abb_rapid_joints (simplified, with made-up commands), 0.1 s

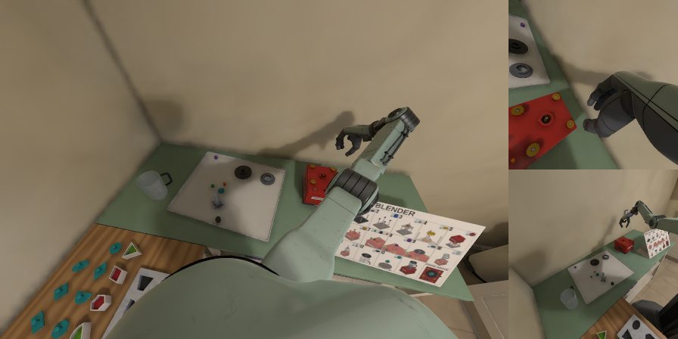R joints 73 68 37 33 -87 -60, 417 -701 283, 0 0 -100, 99 -16 0, 31, tips 19 31 149, 31 81 150, 8 81 150, -13 48 80. Torso joints 707. Base. Head -29 49. Camera 98 -38 834, 57 -31 -76, -48 -88 0
MoveAbsJ [73.1,68.5,36.9,32.8,-87.3,-60.2], v10, fine, tool0;
g_MoveTo 31.0;
Set_thumb [19.4,31.1,148.6];
Set_index [30.8,81.0,150.1];
Set_middle [8.5,81.4,149.8];
Set_ring [-13.1,48.4,79.9];
Set_torso [706.7];
Set_base [0.0,0.0,0.0];
Set_head [-28.6,49.3];

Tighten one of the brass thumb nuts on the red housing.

MoveAbsJ [73.1,68.6,37.5,32.7,-87.9,-59.8], v200, fine, tool0;
Set_thumb [19.5,30.8,148.7];
Set_index [30.9,81.1,150.0];
Set_middle [8.7,81.2,149.9];
Set_ring [-13.1,47.7,79.9];
Set_torso [681.1];
